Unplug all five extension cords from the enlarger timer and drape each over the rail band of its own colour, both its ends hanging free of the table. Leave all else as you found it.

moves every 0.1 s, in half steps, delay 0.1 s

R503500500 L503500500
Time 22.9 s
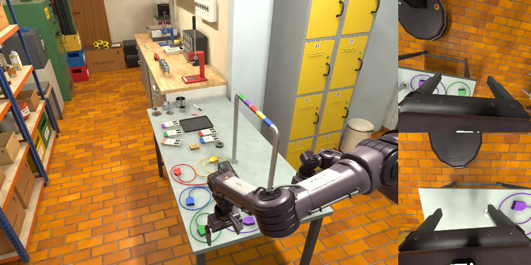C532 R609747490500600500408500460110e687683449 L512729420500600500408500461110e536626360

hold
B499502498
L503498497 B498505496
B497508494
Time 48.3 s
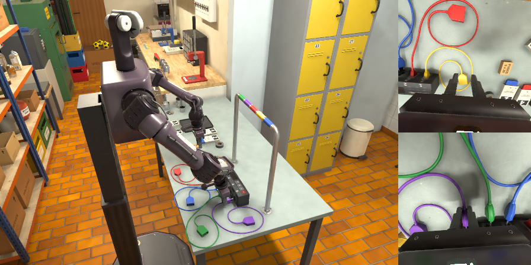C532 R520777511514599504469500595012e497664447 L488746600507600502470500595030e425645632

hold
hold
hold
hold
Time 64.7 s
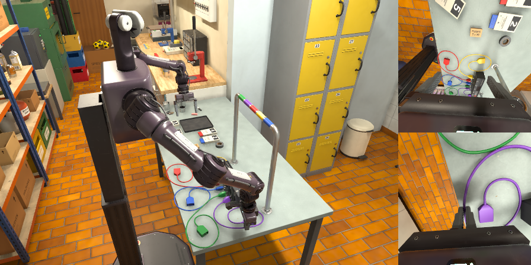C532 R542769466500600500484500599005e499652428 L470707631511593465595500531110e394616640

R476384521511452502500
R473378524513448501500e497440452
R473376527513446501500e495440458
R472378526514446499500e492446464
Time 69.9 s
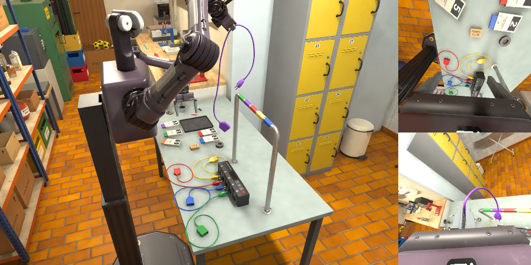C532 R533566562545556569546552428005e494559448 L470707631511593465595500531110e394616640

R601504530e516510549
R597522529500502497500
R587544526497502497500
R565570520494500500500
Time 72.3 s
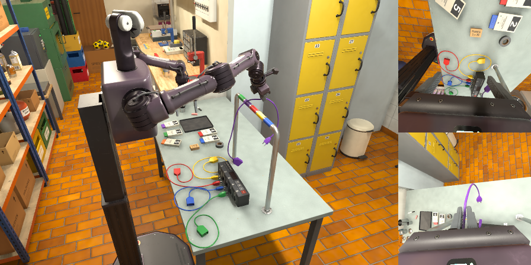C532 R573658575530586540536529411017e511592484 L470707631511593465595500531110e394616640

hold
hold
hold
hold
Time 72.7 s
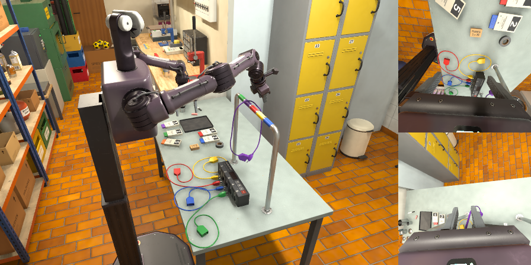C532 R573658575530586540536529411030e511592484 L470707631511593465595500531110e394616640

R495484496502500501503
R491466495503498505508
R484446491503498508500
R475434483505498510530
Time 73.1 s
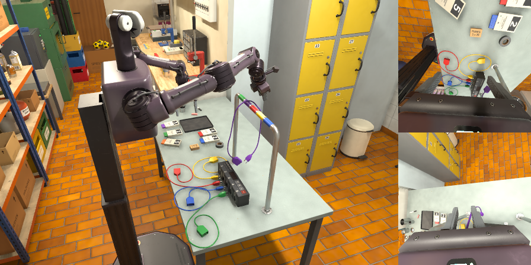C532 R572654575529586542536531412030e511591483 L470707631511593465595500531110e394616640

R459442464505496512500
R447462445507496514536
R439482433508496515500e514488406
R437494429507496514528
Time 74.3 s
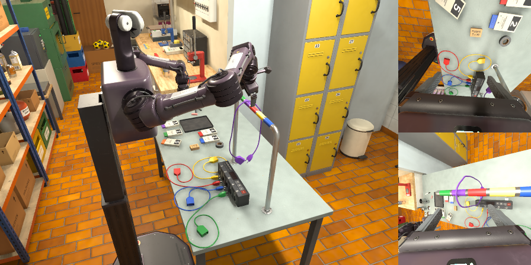C532 R548642551508586551533546418110e512587446 L470707631511593465595500531110e394616640

hold
hold
hold
hold
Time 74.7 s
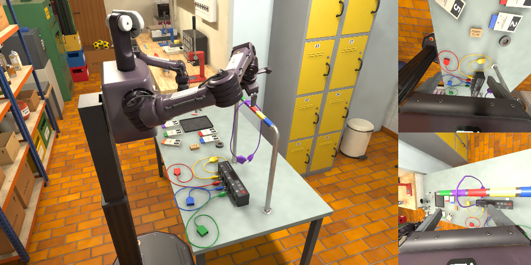C532 R548642551508585552533547418110e512587446 L470707631511593465595500531110e394616640

R483508483498496499497
R468516467497490497500
R450524445497484495500
R432532429494480492500
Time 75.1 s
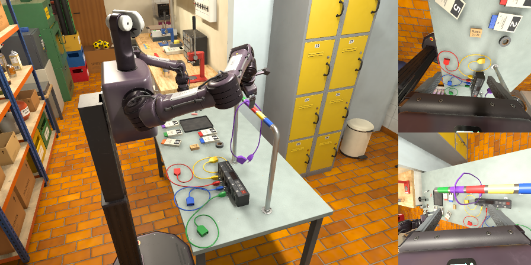C532 R545643548507586551536545418110e512588442 L470707631511593465595500531110e394616640

R421540417492476493481e475510425
R417544413492472493471
R417552413491472492500
R421560414491472492489
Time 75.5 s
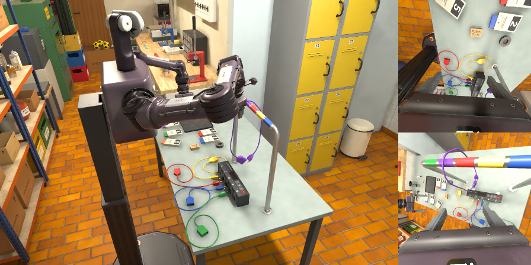C532 R528652531504588548553539424078e507591426 L470707631511593465595500531110e394616640

R430574419491470492500
R436586425488470492490
R446596431488470492500e480530469
R455604436487470494490e486526477
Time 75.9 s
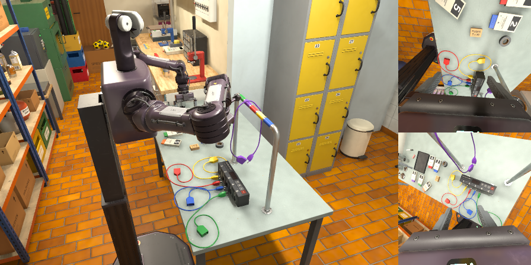C532 R512668513500591541571529436057e500598412 L470707631511593465595500531110e394616640

R462610443485470492500
R465614445485472492490
R467614447487472494500
R467614447487472494491
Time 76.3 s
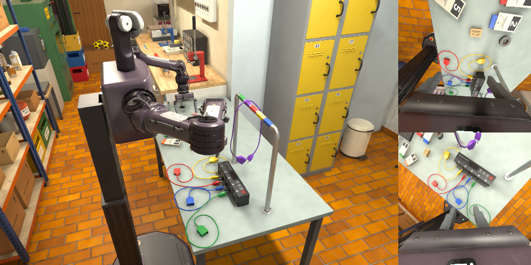C532 R504692501496595531585519451037e498606408 L470707631511593465595500531110e394616640

R464612447487472494500
R460610449488470495500
R457610449490470494500
R454608446488472492500e493560499
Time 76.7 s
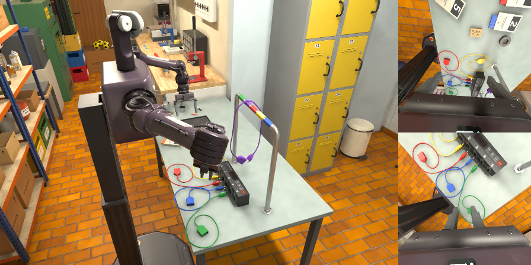C532 R496717489494598521595512471028e499615409 L470707631511593465595500531110e394616640

R451606446488472492500e487566497
R447606448489472491500e486562498
R446604450489472491500e483562501
R446602450490472494500e483560504
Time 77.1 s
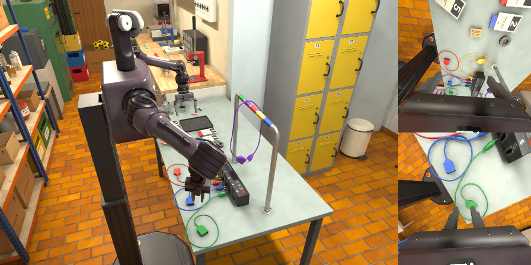C532 R483744477497600509600504494028e497632410 L470707631511593465595500531110e394616640

R452594452491474495500e479558506
R456582459491476495500e485550511
R467562468493482496500e492538515
R477540480496488499500e495524509
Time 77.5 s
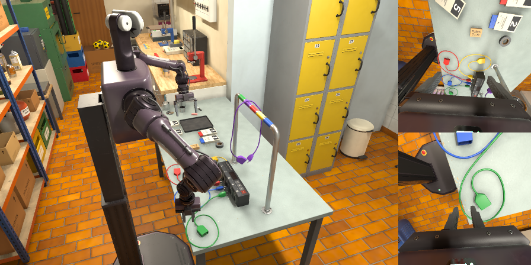C532 R473764467499600501599500514028e494643412 L470707631511593465595500531110e394616640

R488520489498494499500e493514502
hold
hold
hold
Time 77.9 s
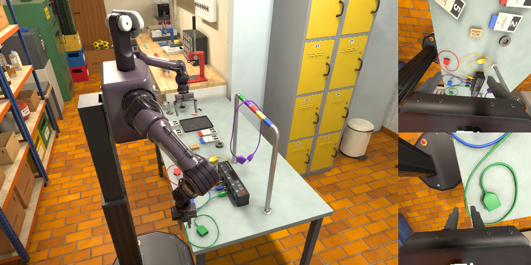C532 R471768465500600500598500517028e493645413 L470707631511593465595500531110e394616640

hold
hold
R500500500
R500500503
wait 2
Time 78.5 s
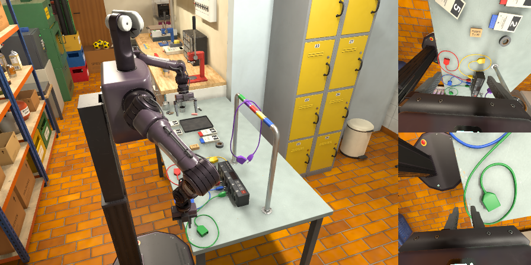C532 R471768465500600500599500517028e493645413 L470707631511593465595500531110e394616640

hold
R498522499
R498540499
R498544499
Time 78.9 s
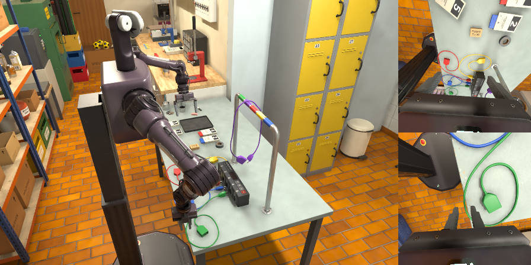C532 R471771465500600500598500517028e493646414 L470707631511593465595500531110e394616640

R498540499
R499536502
R497530500
R498516499
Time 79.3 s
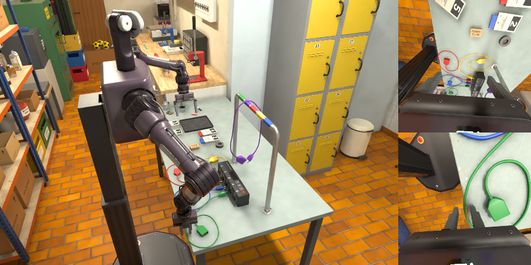C532 R471779466500600500598500517028e493652418 L470707631511593465595500531110e394616640

hold
hold
R498502499500500500472
hold
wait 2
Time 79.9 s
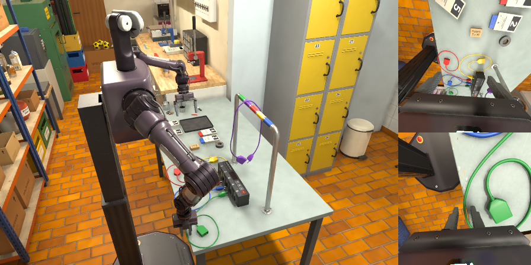C532 R471781466500600500598500517028e493653419 L470707631511593465595500531110e394616640

hold
hold
hold
hold
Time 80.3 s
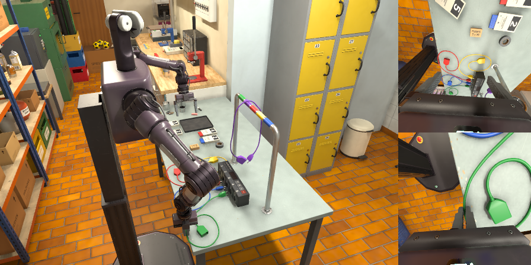C532 R471781466500600500598500517005e493653419 L470707631511593465595500531110e394616640

hold
hold
R498486499
R500468497
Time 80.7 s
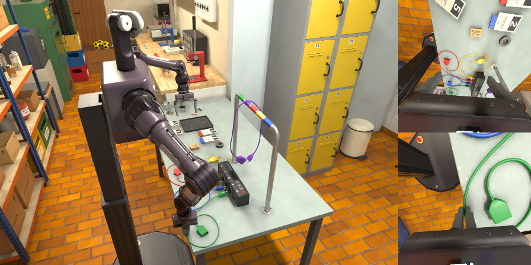C532 R471780466500600500598500517005e493653419 L470707631511593465595500531110e394616640

R504448501
R510432506502504501500
R522418517504510501500
R536408526506516502500
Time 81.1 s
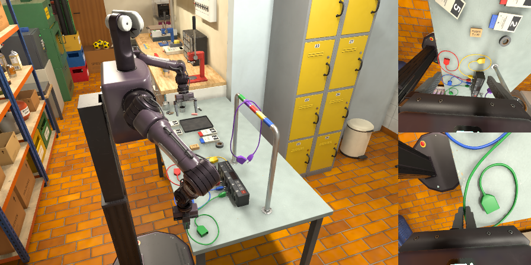C532 R473767467499600501599500515005e493646414 L470707631511593465595500531110e394616640

R546400533509518505500
R550394536509520505500
R552392538509522505500
R551392539509522505500
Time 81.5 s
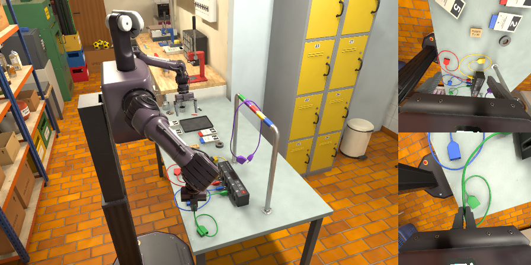C532 R483744474497600508600503501005e492634406 L470707631511593465595500531110e394616640

R551392539509522505500
R549392541510522506500e508458497
R545390542512522505500e508458499
R541390544513522503500
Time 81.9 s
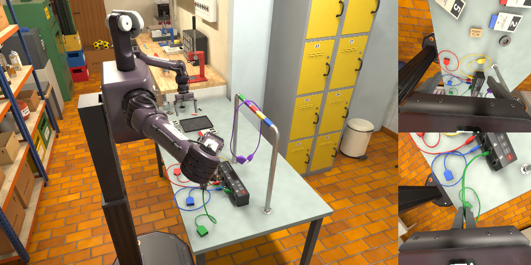C532 R495720483496599516598507484005e493625404 L470707631511593465595500531110e394616640

R537388546516522503500
R531388549519522503500
R527388551520524502500
R525386554521524503500
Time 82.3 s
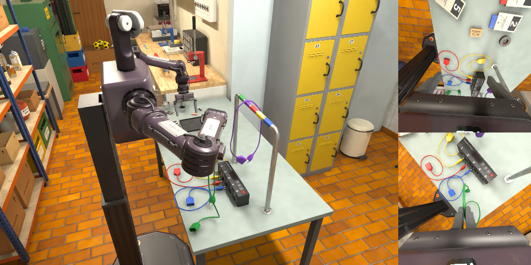C532 R504691495499595531593512466005e492616402 L470707631511593465595500531110e394616640

R519386557523522501500
R516386557524520500500e503472503
R515386559526520501500e505468504
R514386560526522501500
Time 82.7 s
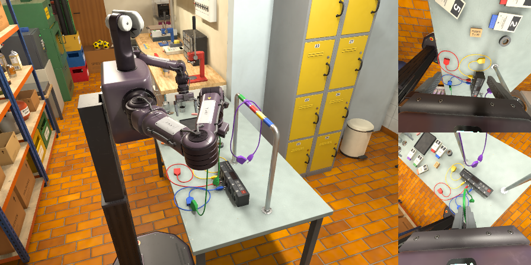C532 R508669507503589545587519455005e493612403 L470707631511593465595500531110e394616640

R511386560524522503500
R510388562521520503500
R507390565520520502500
R503390566518520500500e533458548
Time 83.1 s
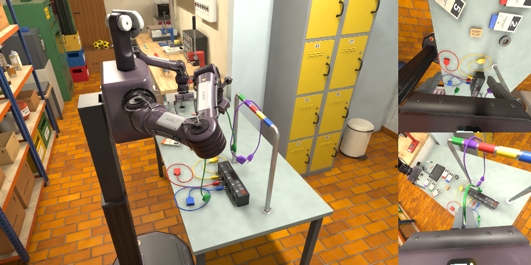C532 R511644521511580558579529445005e497605407 L470707631511593465595500531110e394616640

R499390568516520500500e533446559
R497392570514520499500e531440570
R496396571513522501500e522430572
R493396571513522501500e506418572
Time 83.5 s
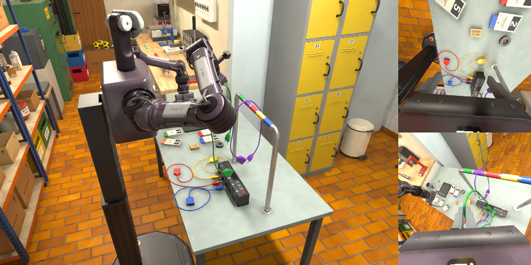C532 R511617539522573565568537436005e506590425 L470707631511593465595500531110e394616640

R493396571511520499500e493412568
R493398571513520498500e480412568
R493396571514520499500e475420568
R493398568514518499500e462422565
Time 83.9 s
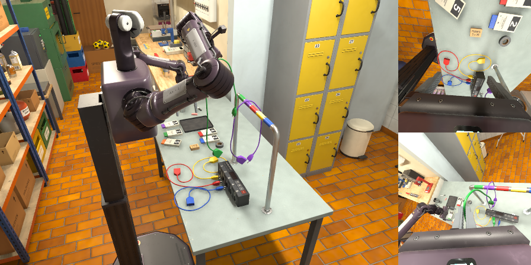C532 R511596553531568567558542430005e504575436 L470707631511593465595500531110e394616640

R496404565514518499500e457430561
R495410560514516499500
R495424549511512499500
R495440539508510499500
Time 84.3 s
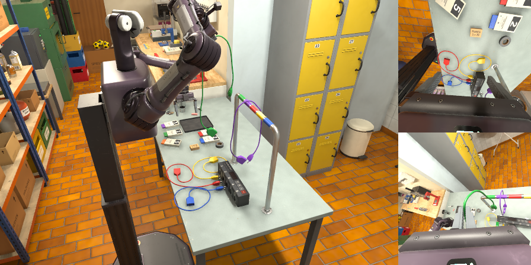C532 R510575568539561568549549428005e495560451 L469707631511593465595500531110e394616640

R497456527508508499500
R497470516506506500500
R498484506
hold
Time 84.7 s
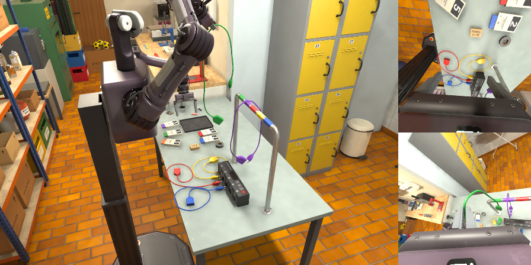C532 R510567574543559569545552427005e491555459 L470707631511593465595500531110e394616640

R498498496501500498500
hold
hold
R510500501
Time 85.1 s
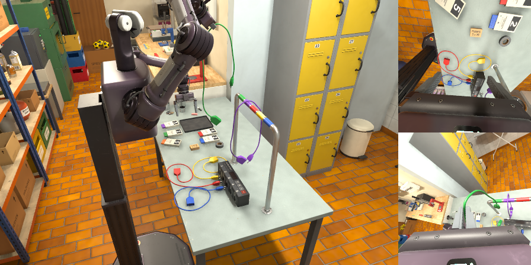C532 R510566574544558569545552427005e490554460 L470707631511593465595500531110e394616640

R527500505501500498500
R552500514503500497500
R571500520503502497500
R587500526503502497500
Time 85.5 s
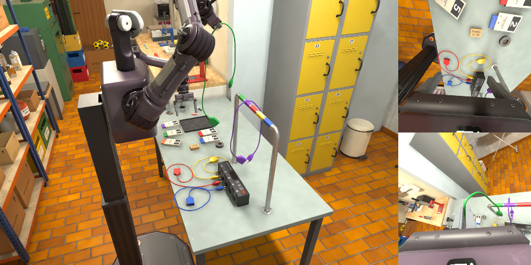C532 R518567577544557569546552428005e492556461 L469707631511593465595500531110e394616640

R597500529502502494500
R600502529502502494500e508512536
R600504529502500494500e505514542
R595520528501500496500e510522546
